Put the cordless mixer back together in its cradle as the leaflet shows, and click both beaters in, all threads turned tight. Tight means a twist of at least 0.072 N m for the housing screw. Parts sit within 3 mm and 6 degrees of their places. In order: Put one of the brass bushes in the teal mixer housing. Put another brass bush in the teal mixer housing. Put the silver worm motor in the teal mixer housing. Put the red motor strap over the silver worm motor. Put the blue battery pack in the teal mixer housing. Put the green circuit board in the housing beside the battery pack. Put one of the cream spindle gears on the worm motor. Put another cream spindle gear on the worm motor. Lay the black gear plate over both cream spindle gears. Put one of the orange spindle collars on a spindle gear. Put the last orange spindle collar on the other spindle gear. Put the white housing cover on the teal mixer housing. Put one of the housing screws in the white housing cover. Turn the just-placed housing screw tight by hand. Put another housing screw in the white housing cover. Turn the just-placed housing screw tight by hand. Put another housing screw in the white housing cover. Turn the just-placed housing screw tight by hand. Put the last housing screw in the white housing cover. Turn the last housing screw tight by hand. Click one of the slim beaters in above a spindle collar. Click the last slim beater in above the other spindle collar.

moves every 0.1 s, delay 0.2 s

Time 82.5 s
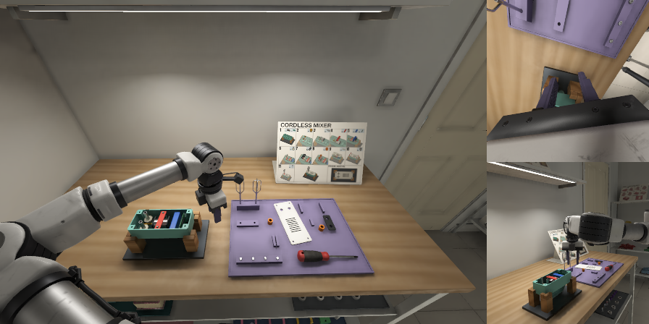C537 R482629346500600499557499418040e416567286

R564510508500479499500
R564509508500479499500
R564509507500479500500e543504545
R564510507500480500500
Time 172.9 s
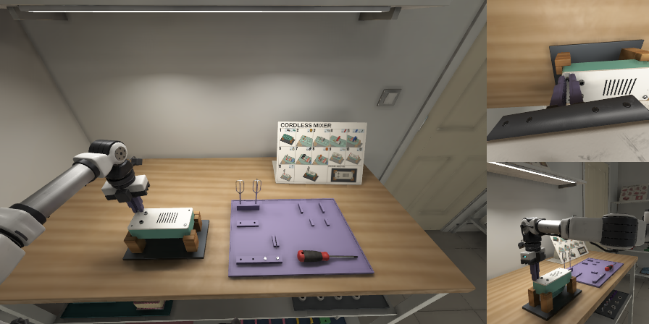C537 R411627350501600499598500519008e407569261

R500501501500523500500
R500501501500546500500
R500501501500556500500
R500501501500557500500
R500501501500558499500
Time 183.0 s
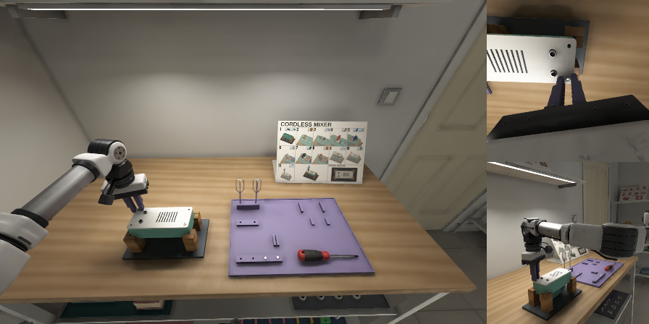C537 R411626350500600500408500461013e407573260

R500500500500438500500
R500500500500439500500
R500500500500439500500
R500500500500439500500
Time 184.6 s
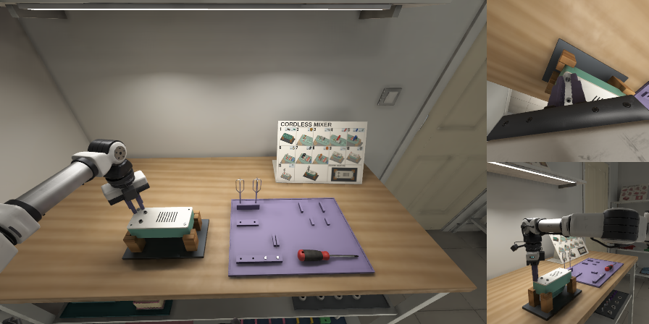C537 R411626350500600500566500575013e408564260

R500500500500438500500
R500500500500438500500
R500500500500439500500
R500500500500439500500e503491502
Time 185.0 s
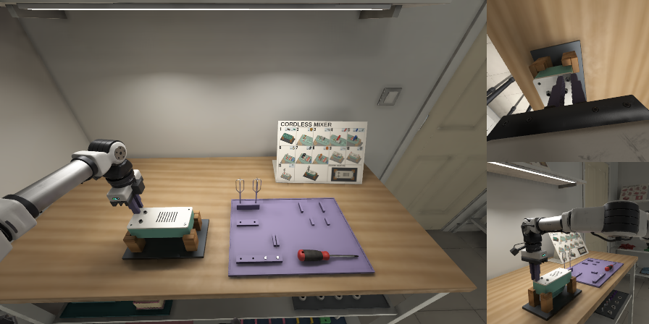C537 R411626350500600500482500598013e409559260

R500500500500443500500
R500500500500463500500
hold
hold
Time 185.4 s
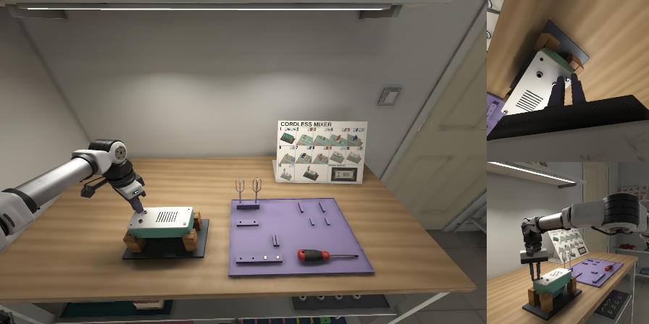C537 R411626350500600499413500550013e410555261

hold
R500499500500500500487
hold
hold
hold
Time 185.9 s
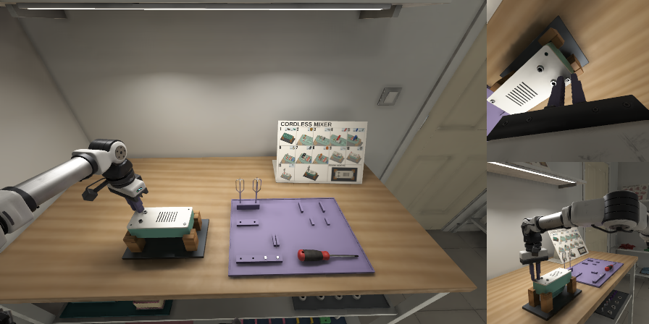C537 R411626350500600499408500538013e411554261

hold
hold
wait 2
R500500500500513500500
R500500500500537500500
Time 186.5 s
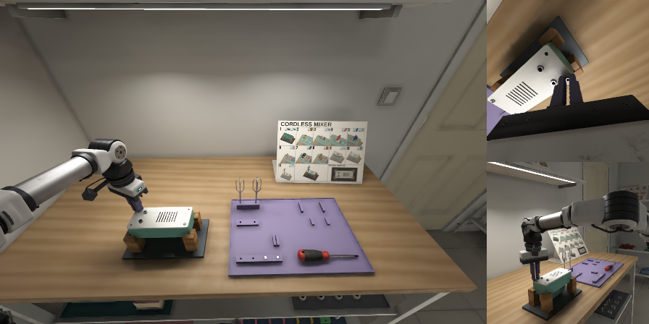C537 R411626350500600499408500538008e411554261

R500500500500555500500
R500500500500561500500
R500500500500561500500
R500500500500561500500
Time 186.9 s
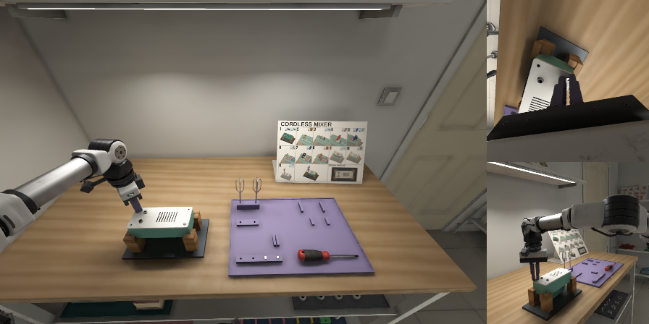C537 R411626350500600499443500582008e410556260

R500500500500561500500
R500500500500561500500
R500500500500562500500e497513500
R500500500500562500500
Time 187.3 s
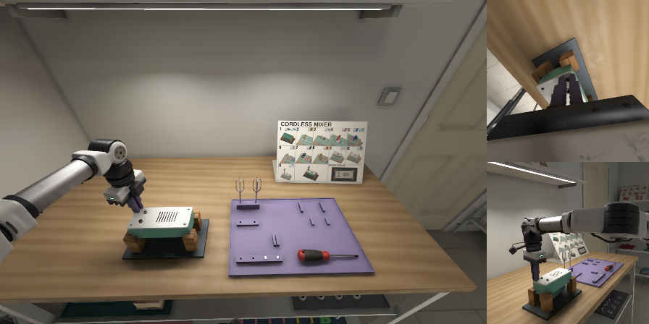C537 R411626350500600500539500592008e408562260

R500500500500561500500
R500500500500561500500
R500500500500561500500
R500500500500561500500
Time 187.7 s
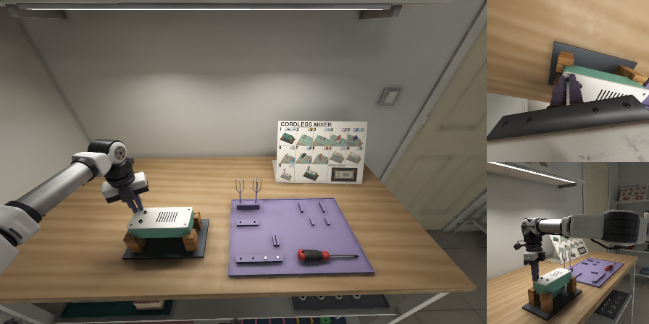C537 R411626350500600500596500527008e407566260

R500500500500562500500
R500500500500562500500
R500500500500561500500
R500500500500561500500
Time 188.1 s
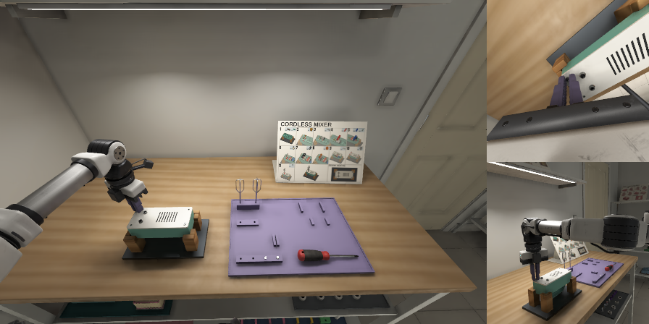C537 R411626350500600500581500441008e407569260

R500500500500561500500
R500500500500562500500
R500500500500562500500
R500500500500561500500
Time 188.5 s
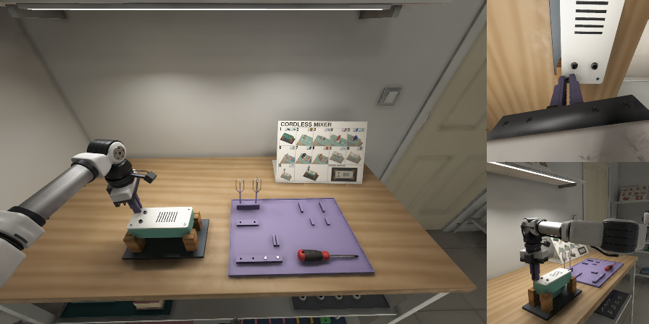C537 R411626350501600500516500401008e407570260

R500500500500561500500
R500500500500561500500
R500500500500561500500
R500500500501562500500
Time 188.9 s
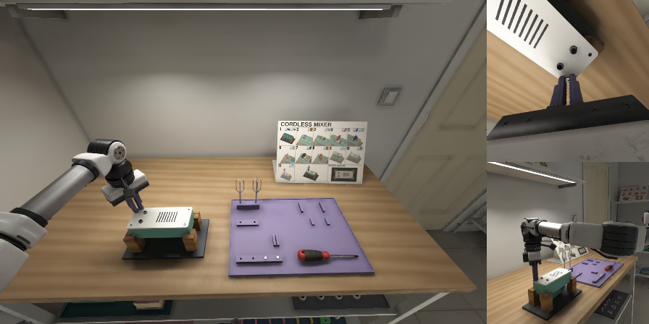C537 R411626350501600499433500426008e407572260

R500500500501548500500
R500500500500524500500
hold
hold
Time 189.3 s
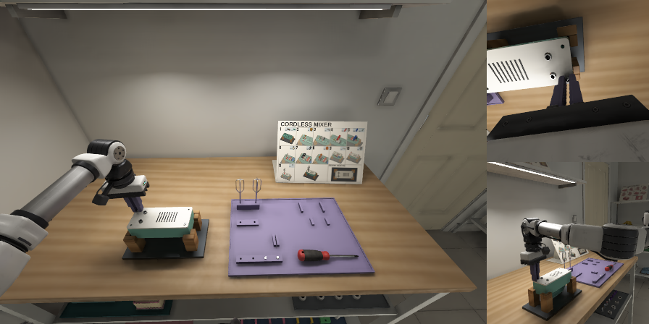C537 R411626350501600500400501494008e407574260

R500500500500500500500
hold
R500500500500500500510
R500500500500500500506
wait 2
R500500500500487500500
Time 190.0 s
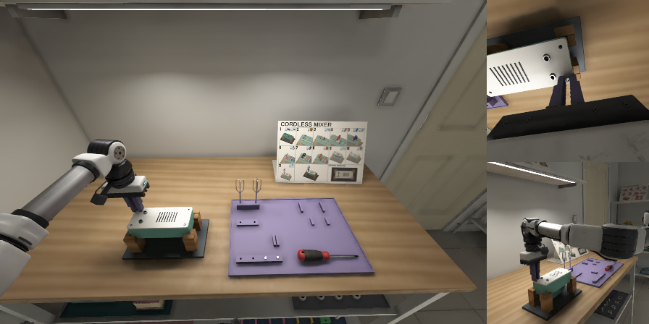C537 R411626350501600500400501494017e407574260

R500500500500463500500e500500500
R500500500500445500500
R500500500500439500500
R500500500500439500500
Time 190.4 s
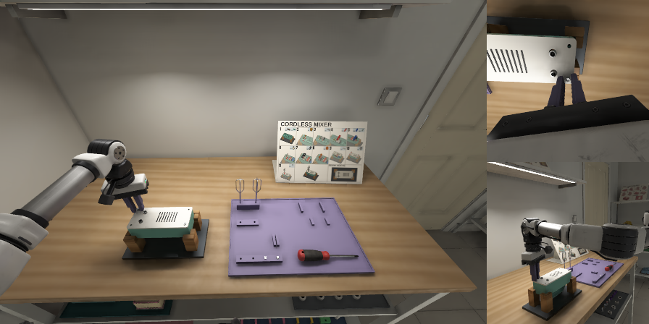C537 R411626350501600500408500461014e407574260

R500500500500439500500
R500500500500438500500
R500500500500438500500e500499500
R500500500500439500500
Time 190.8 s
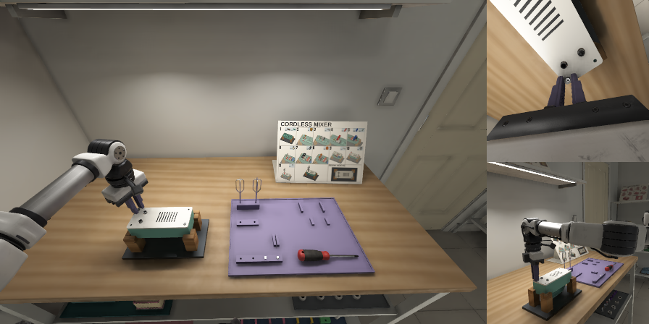C537 R411626350500600500473500404014e407572260

R500500500500439499500
R500500500500439500500
R500500500500438500500
R500500500500438500500
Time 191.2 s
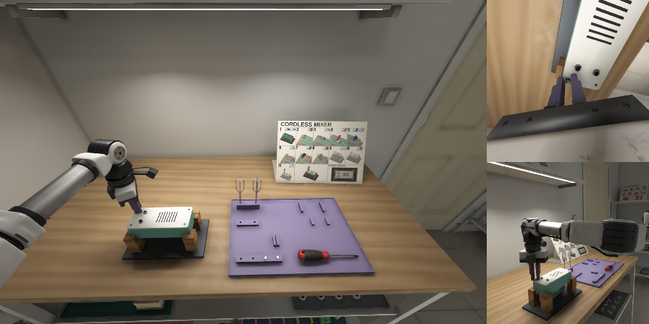C537 R411626350501600500559499419014e407571260

R500500500500439500500
R500500500500439500500
R500500500500439500500
R500500500500438500500
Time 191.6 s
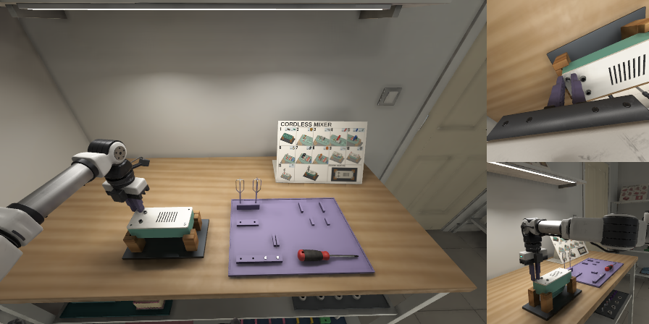C537 R411626350500600500600500495014e407568260

R500500500500438500500
R500500500500439500500
R500500500500439500500e501495500
R500500500500439500500
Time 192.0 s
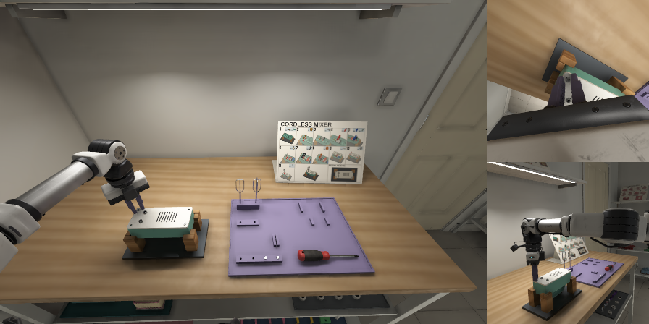C537 R411626350500600499566500576014e408564260

R500500500500439500500
R500500500500439500500
R500500500500438500500
R500500500500438500500
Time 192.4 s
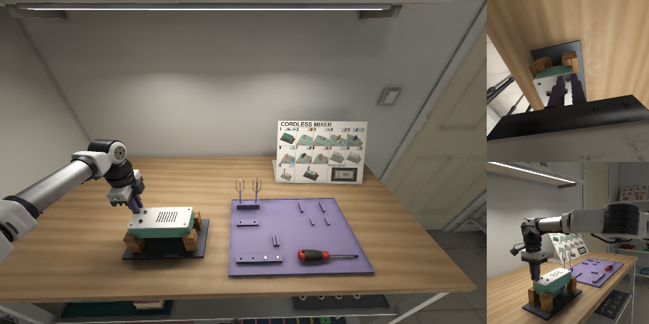C537 R411626350500600500482500598014e408561260

R500500500500439500500
R500500500500452500500
R500500500500476500500
hold
